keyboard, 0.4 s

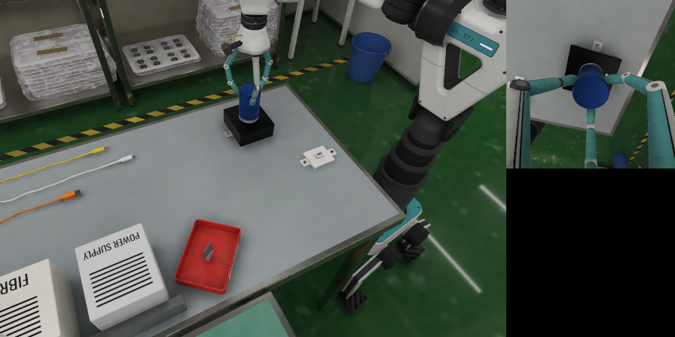R 21 597 742, 0 100 0, -23 0 97, 51, tips 0 -31 198, 27 17 199, -28 17 199. Base. Camera 729, 4 78 63, 100 -5 0

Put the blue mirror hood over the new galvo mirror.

> d1 f1 q4 z6 thumb 0 -19 4 index 26 12 8 middle -26 15 7
